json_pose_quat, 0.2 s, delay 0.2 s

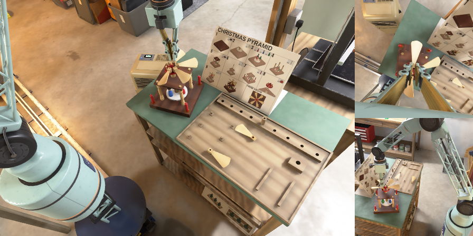R 729 -98 265, 0 0 -100, 35 -94 0, 7. Base. Camera 194 -720 903, 36 47 -81, 66 -74 -13
{"arm": {"position": [0.729, -0.098, 0.265], "rotation": [0.002, 0.984, 0.177, 0.002], "gripper": 0.007}, "base": [0.000, 0.000, 0.000]}

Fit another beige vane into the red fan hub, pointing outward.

{"arm": {"position": [0.690, -0.169, 0.283], "rotation": [0.001, 0.956, 0.295, 0.000], "gripper": 0.036}}
